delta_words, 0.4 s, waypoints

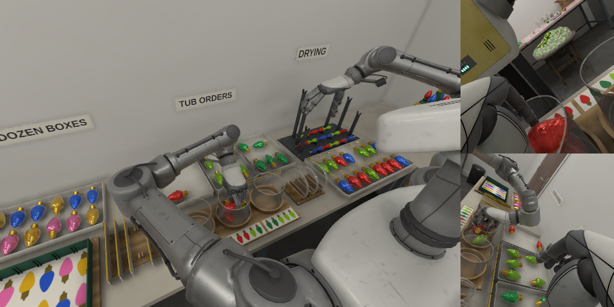R 349 371 725, -17 99 -1, -98 -17 -8, 104, tips 9 -10 133, 25 112 135, 7 113 135, -11 113 131. L 26 615 480, 10 97 -22, -41 24 88, 21, tips 14 -25 134, 16 -76 135, 7 -48 68, -11 -47 60. Base. Camera 685, 1 62 78, 100 -2 0

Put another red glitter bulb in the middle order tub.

R right 0t500500500i500500500m500500500r500500500 L up 2 open 1t500501500i500499500m500500500r500500500 B501500500
